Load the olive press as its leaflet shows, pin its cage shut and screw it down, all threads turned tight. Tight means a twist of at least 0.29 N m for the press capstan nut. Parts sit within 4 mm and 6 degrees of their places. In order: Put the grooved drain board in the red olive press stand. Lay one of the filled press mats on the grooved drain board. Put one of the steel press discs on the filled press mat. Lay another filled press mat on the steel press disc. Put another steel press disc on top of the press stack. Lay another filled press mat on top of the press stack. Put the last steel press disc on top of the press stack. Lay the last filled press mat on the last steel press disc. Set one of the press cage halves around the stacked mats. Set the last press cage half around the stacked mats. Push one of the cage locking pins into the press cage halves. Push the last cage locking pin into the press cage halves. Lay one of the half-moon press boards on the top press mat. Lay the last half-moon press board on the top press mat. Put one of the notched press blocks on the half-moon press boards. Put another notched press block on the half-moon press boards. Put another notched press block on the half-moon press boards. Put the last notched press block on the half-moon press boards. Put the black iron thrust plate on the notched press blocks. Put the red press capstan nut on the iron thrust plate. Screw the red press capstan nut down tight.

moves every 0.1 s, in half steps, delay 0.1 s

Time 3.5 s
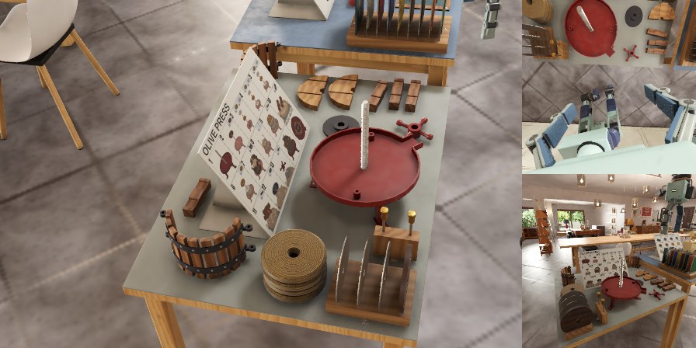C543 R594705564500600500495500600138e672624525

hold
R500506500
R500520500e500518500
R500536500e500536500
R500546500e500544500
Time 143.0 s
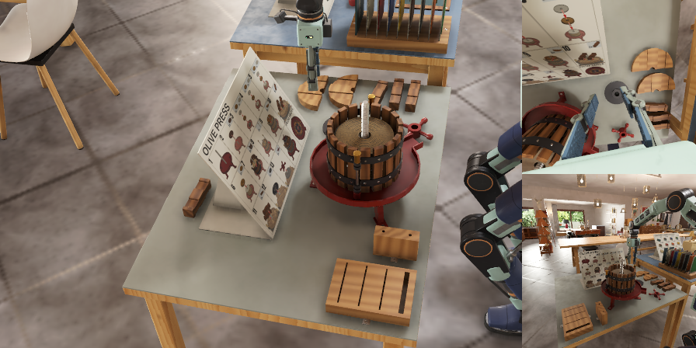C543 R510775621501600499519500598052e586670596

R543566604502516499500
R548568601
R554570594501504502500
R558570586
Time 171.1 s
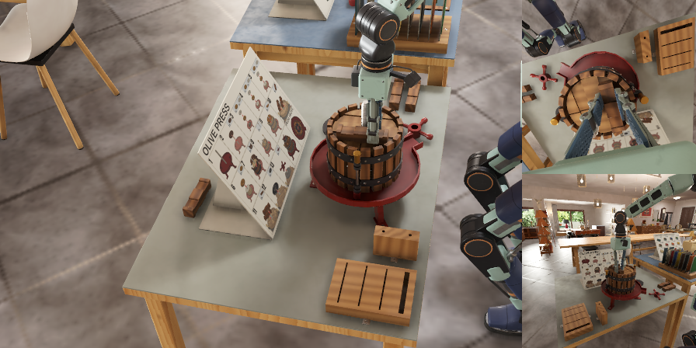C543 R540760544501600500474500403027e608651585

hold
R500500500
hold
hold
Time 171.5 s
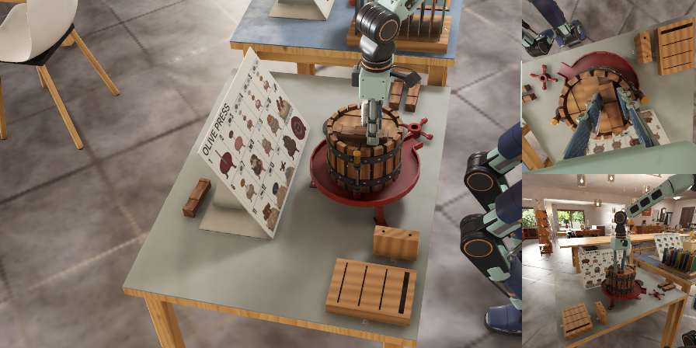C543 R540760544501600500474500403037e608651585

hold
R500480500
R504460502
R517458517
R532470539500500497496
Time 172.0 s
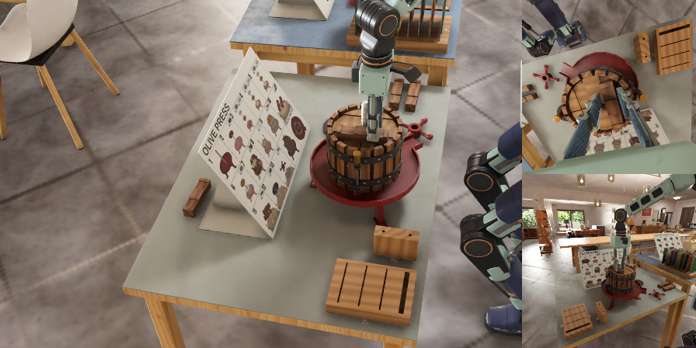C543 R541755544500600500474500403037e611649586

R550482568500504497500e559466525
R563492590500510500500
R566502605500522500500
R561512611502536499500
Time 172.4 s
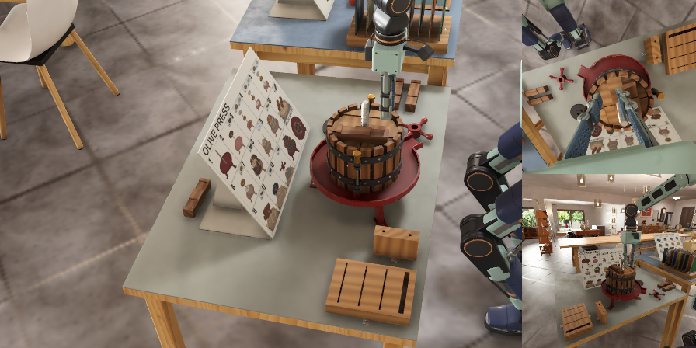C543 R552751560500600500469500405033e626641593

R553524614500548497500
R546534614500556497500
R538542615502560499500
R531548615502562499500
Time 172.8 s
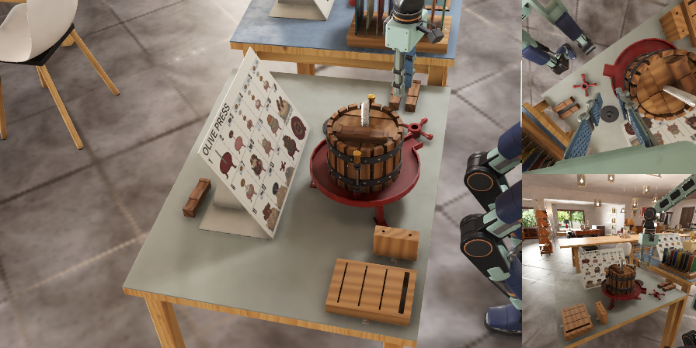C543 R563757585501600499436500423033e635638598

R525554612502564499500
R518560609502564499500
R513566606502562499500
R509570604503562498500
